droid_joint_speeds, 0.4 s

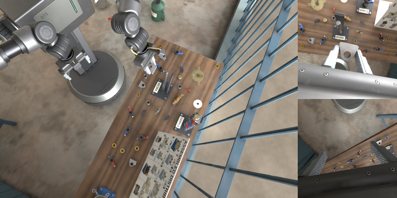R joints 133 20 -103 131 -64 32 -156, 368 -119 1131, 0 0 -100, 0 100 0, 110. L joints 125 10 -116 90 -71 16 2, 607 126 1122, 30 7 -95, 25 -97 1, 41. Torso joints 743. Base. Camera 873 -162 2016, -18 18 -97, 72 69 0

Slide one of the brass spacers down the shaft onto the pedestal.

[0.00, 0.01, 0.00, 0.01, 0.00, 0.00, 0.00, 0.00, 0.00, -0.01, 0.00, -0.02, 0.00, 0.00, 0.00, 0.72, 0.000, 0.000, 0.000, 0.194]
